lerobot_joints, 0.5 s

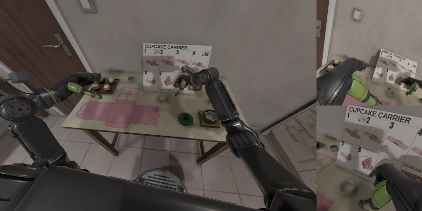R joints 49 12 -33 83 42 -74 35, 593 -9 94, -10 46 -88, 98 19 -1, 48, tips 15 4 124, 15 89 125, 6 44 74, -10 40 66, -21 39 59. L joints 4 25 47 137 71 -86 50, 389 317 245, 46 -76 -46, -88 -45 -16, 96, tips 15 12 123, 21 -106 124, 4 -106 125, -13 -107 122, -28 -104 102. Torso joints 370. Base. Head 10 51. Camera 97 15 533, 62 11 -78, 17 -99 0
{"right_j1.pos": 48.9, "right_j2.pos": 12.0, "right_j3.pos": -32.9, "right_j4.pos": 83.5, "right_j5.pos": 42.5, "right_j6.pos": -74.4, "right_j7.pos": 34.6, "right_grip.pos": 50, "right_thumb_x.pos": 14.7, "right_thumb_y.pos": 3.6, "right_thumb_z.pos": 124.3, "right_index_x.pos": 14.7, "right_index_y.pos": 89.3, "right_index_z.pos": 125.5, "right_middle_x.pos": 6.1, "right_middle_y.pos": 43.6, "right_middle_z.pos": 74.3, "right_ring_x.pos": -9.7, "right_ring_y.pos": 39.9, "right_ring_z.pos": 66.0, "right_little_x.pos": -21.5, "right_little_y.pos": 39.3, "right_little_z.pos": 59.2, "left_j1.pos": 4.4, "left_j2.pos": 25.4, "left_j3.pos": 46.5, "left_j4.pos": 137.0, "left_j5.pos": 71.5, "left_j6.pos": -86.2, "left_j7.pos": 49.7, "left_grip.pos": 100, "left_thumb_x.pos": 15.1, "left_thumb_y.pos": 12.0, "left_thumb_z.pos": 123.1, "left_index_x.pos": 21.1, "left_index_y.pos": -105.7, "left_index_z.pos": 124.2, "left_middle_x.pos": 4.0, "left_middle_y.pos": -106.2, "left_middle_z.pos": 125.3, "left_ring_x.pos": -12.6, "left_ring_y.pos": -106.9, "left_ring_z.pos": 121.5, "left_little_x.pos": -28.2, "left_little_y.pos": -104.4, "left_little_z.pos": 102.2, "t1.pos": 369.7, "forward.pos": 0.0, "left.pos": 0.0, "turn_left.pos": 0.0, "pan.pos": 9.9, "tilt.pos": 50.9}

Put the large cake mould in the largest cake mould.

{"right_j1.pos": 50.7, "right_j2.pos": 10.5, "right_j3.pos": -40.7, "right_j4.pos": 82.3, "right_j5.pos": 44.9, "right_j6.pos": -70.3, "right_j7.pos": 36.9, "right_grip.pos": 50, "right_thumb_x.pos": 14.7, "right_thumb_y.pos": 3.4, "right_thumb_z.pos": 124.3, "right_index_x.pos": 14.7, "right_index_y.pos": 89.5, "right_index_z.pos": 125.4, "right_middle_x.pos": 6.1, "right_middle_y.pos": 43.6, "right_middle_z.pos": 74.4, "right_ring_x.pos": -9.7, "right_ring_y.pos": 40.0, "right_ring_z.pos": 65.5, "right_little_x.pos": -21.3, "right_little_y.pos": 39.3, "right_little_z.pos": 58.6, "left_j1.pos": 4.6, "left_j2.pos": 25.5, "left_j3.pos": 46.4, "left_j4.pos": 137.1, "left_j5.pos": 71.5, "left_j6.pos": -86.3, "left_j7.pos": 49.9, "left_grip.pos": 100, "left_thumb_x.pos": 15.0, "left_thumb_y.pos": 12.0, "left_thumb_z.pos": 123.1, "left_index_x.pos": 21.1, "left_index_y.pos": -105.6, "left_index_z.pos": 124.2, "left_middle_x.pos": 4.0, "left_middle_y.pos": -106.2, "left_middle_z.pos": 125.3, "left_ring_x.pos": -12.6, "left_ring_y.pos": -106.9, "left_ring_z.pos": 121.5, "left_little_x.pos": -28.2, "left_little_y.pos": -104.4, "left_little_z.pos": 102.2, "t1.pos": 369.0, "forward.pos": -0.1, "left.pos": -0.1, "turn_left.pos": 0.0, "pan.pos": 9.9, "tilt.pos": 50.9}
